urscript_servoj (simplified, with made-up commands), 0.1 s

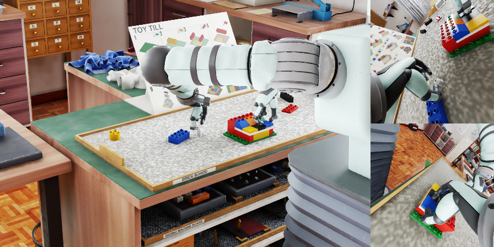R joints 61 45 -63 96 114 -69 -20, 433 -54 46, -10 0 -100, -5 100 1, 17, tips 14 18 91, 14 58 92, 5 37 53. L joints 78 51 -88 86 104 -35 -5, 547 106 34, 0 0 -100, -50 87 0, 17, tips 14 -18 90, 14 -60 91, 5 -36 62. Torso joints 256. Camera -785 1135 723, 75 -55 -37, -59 -81 1
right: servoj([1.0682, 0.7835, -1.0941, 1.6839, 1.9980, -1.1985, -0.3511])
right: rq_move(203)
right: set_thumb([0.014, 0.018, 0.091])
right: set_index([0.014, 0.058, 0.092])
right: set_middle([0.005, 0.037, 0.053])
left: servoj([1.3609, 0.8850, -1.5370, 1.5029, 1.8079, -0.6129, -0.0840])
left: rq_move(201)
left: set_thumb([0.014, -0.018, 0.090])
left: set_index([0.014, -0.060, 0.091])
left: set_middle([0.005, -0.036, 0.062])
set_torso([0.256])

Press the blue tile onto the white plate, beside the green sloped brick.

right: servoj([1.0678, 0.7824, -1.0944, 1.6822, 1.9974, -1.1982, -0.3519])
right: rq_move(251)
right: set_thumb([0.013, 0.020, 0.090])
right: set_index([0.014, 0.055, 0.091])
left: servoj([1.3606, 0.8844, -1.5365, 1.5015, 1.8094, -0.6136, -0.0854])
left: set_thumb([0.014, -0.019, 0.090])
